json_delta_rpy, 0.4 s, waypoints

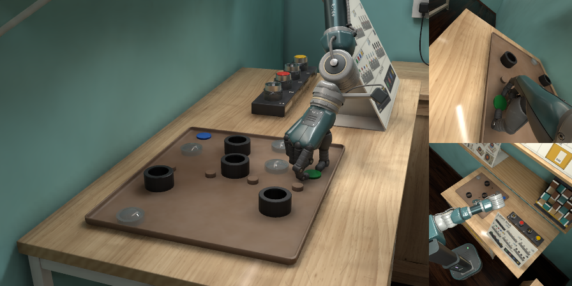R 292 -399 0, 1 -1 -100, 99 -10 1, 18, tips 17 23 106, 17 69 107, 6 43 67, -9 40 60, -21 40 54. Base. Camera 1167 64 494, -71 -58 -39, -62 78 -3

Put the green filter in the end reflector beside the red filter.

{"arm": {"position": {"x": -0.4, "y": -1.3, "z": 9.8}, "rotation": {"roll": -0.4, "pitch": 0.0, "yaw": -2.5}, "grip": 0.03, "thumb": {"thumb_x": 0.9, "thumb_y": 7.4, "thumb_z": -2.4}, "index": {"index_x": 1.0, "index_y": -7.2, "index_z": -2.2}, "middle": {"middle_x": 0.0, "middle_y": 0.5, "middle_z": -3.6}, "ring": {"ring_x": -1.0, "ring_y": 1.1, "ring_z": -3.5}, "little": {"little_x": -0.3, "little_y": 1.9, "little_z": -3.1}}, "base": {"forward": 0.1, "left": 0.0, "turn_left": 0.0}}
